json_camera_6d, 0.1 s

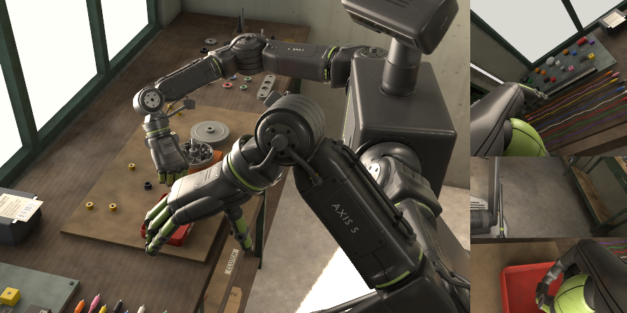R -145 74 1361, -3 80 60, 53 52 -67, 3, tips 16 34 124, 16 59 126, 7 45 64, -10 42 58, -22 41 52. L -44 110 725, -1 80 59, 99 8 -9, 96, tips 15 12 123, 21 -106 124, 4 -106 125, -13 -107 122, -28 -104 102. Base. Camera 976, 1 -81 -59
{"right": {"position": [-0.145, 0.074, 1.361], "rotation": [0.844, -0.298, 0.446, 0.535, 0.517, -0.668], "gripper": 0.003, "thumb": [0.016, 0.034, 0.124], "index": [0.016, 0.059, 0.126], "middle": [0.007, 0.045, 0.064], "ring": [-0.010, 0.042, 0.058], "little": [-0.022, 0.041, 0.052]}, "left": {"position": [-0.044, 0.110, 0.725], "rotation": [0.121, -0.588, 0.800, 0.993, 0.080, -0.091], "gripper": 0.096, "thumb": [0.015, 0.012, 0.123], "index": [0.021, -0.106, 0.124], "middle": [0.004, -0.106, 0.125], "ring": [-0.013, -0.107, 0.122], "little": [-0.028, -0.104, 0.102]}, "base": [0.000, 0.000, 0.000]}

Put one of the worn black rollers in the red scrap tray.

{"right": {"position": [-0.150, 0.116, 1.339], "rotation": [0.879, -0.273, 0.391, 0.476, 0.531, -0.701], "gripper": 0.000, "thumb": [0.015, 0.040, 0.123], "index": [0.017, 0.053, 0.124], "middle": [0.006, 0.044, 0.065], "ring": [-0.010, 0.041, 0.058], "little": [-0.021, 0.041, 0.052]}, "left": {"position": [-0.044, 0.110, 0.725], "rotation": [0.121, -0.589, 0.799, 0.993, 0.079, -0.091], "gripper": 0.096, "thumb": [0.015, 0.012, 0.123], "index": [0.021, -0.106, 0.124], "middle": [0.004, -0.106, 0.125], "ring": [-0.013, -0.107, 0.122], "little": [-0.028, -0.104, 0.102]}, "base": [0.000, 0.000, 0.000]}
